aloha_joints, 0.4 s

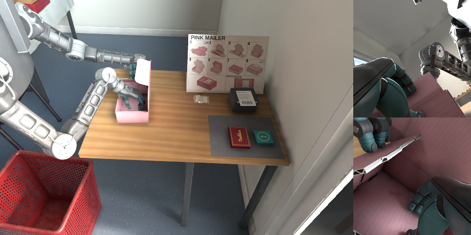R joints 22 7 -50 105 -10 -93 56, 489 7 17, 2 1 -100, 99 -13 2, 32, tips 6 23 123, 21 69 125, 4 72 125, -12 73 122. L joints 29 27 -28 62 140 -92 -99, 497 128 84, -15 -91 -38, 7 37 -92, 39, tips 15 -19 125, 21 -73 126, 4 -73 125, -13 -73 122. Torso joints 295. Base. Camera 489 -960 861, 16 70 -70, 98 -20 2
[0.498, 0.472, -0.497, 1.090, 2.449, -1.608, -1.728, 0.41, 0.015, -0.019, 0.125, 0.021, -0.073, 0.126, 0.004, -0.073, 0.125, -0.013, -0.073, 0.122, 0.392, 0.123, -0.869, 1.838, -0.174, -1.629, 0.978, 0.34, 0.006, 0.023, 0.123, 0.021, 0.069, 0.125, 0.004, 0.072, 0.125, -0.012, 0.073, 0.122, 0.295, 0.000, 0.000, 0.000]

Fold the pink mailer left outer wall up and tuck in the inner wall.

[0.493, 0.483, -0.499, 1.106, 2.437, -1.599, -1.725, 0.22, 0.016, -0.030, 0.122, 0.021, -0.066, 0.125, 0.004, -0.068, 0.124, -0.013, -0.073, 0.122, 0.370, 0.134, -0.885, 1.822, -0.192, -1.601, 0.999, 0.36, 0.015, 0.023, 0.124, 0.021, 0.071, 0.126, 0.004, 0.071, 0.125, -0.012, 0.073, 0.122, 0.294, 0.000, 0.000, 0.000]
